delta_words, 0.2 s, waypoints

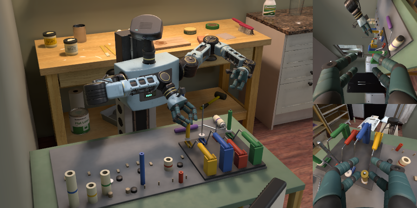R 130 813 1393, 51 59 -63, -78 0 -63, 26, tips 19 -21 131, 19 21 131, -19 15 129, -19 -17 129. L 380 773 1702, -48 1 -88, -1 100 1, 34, tips 18 26 131, 19 -25 130, -19 -25 131, -19 25 131. Base. Camera 950, -1 46 89, 100 1 0

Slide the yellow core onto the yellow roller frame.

R left 1 up 21 near 2 open 16t500490500i500510500m500514501r500486501 L right 0 open 1t500500500i500500500m500500500r500500500 B500500500
